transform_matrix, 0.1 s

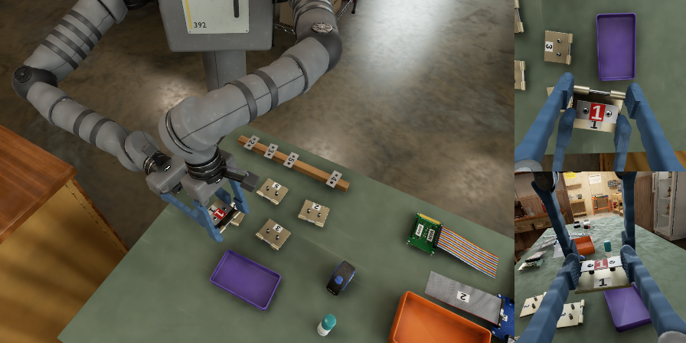R 651 3 183, 65 76 0, 76 -65 1, 54. L 678 36 180, 16 18 -97, 76 -65 1, 69. Camera 1015 89 826, -58 1 -81, 3 100 0
right matrix: -0.006 0.760 0.650 0.651 0.008 -0.650 0.760 0.003 1.000 0.010 -0.002 0.183; gripper: 0.054
left matrix: 0.631 0.759 0.162 0.678 0.737 -0.651 0.179 0.036 0.241 0.006 -0.970 0.180; gripper: 0.069

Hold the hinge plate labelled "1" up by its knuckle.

right matrix: -0.008 0.760 0.650 0.651 0.008 -0.650 0.760 0.004 1.000 0.011 -0.001 0.179; gripper: 0.048
left matrix: 0.631 0.759 0.160 0.678 0.737 -0.651 0.178 0.036 0.240 0.006 -0.971 0.180; gripper: 0.054
